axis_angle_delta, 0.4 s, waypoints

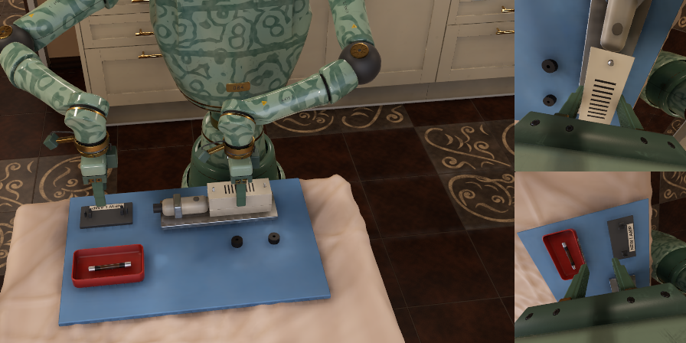R 456 -337 919, 0 -1 -100, -100 1 0, 42. L 412 -33 843, 0 0 -100, -100 2 0, 56. Base. Camera 1635 -178 1949, -75 11 -65, 15 99 0

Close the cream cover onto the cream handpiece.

right position: 0.0 0.0 0.0; gripper: 4.3
left position: 0.0 0.0 0.0; rotation: 0.94 0.01 0.35 0.1; gripper: 7.2
base: 0.0 0.0 0.0
